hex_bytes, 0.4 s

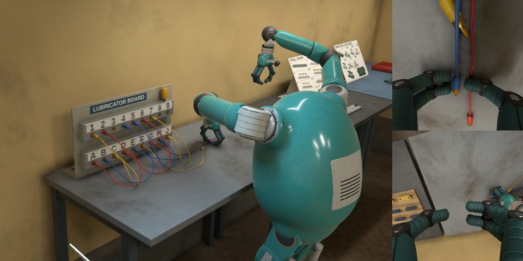R 343 559 2101, -3 100 4, -77 0 -63, 24, tips 0 -21 129, 12 20 130, -12 20 130. L 120 860 2053, 9 99 11, -79 0 62, 17, tips 0 18 128, 12 -17 130, -12 -16 131. Base. Camera 861, 2 36 93, 100 -5 0

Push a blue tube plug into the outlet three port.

800800800800800800CED800800800800800800800800800800800800800800800E4480081D7FB8008497FE800861801800800800
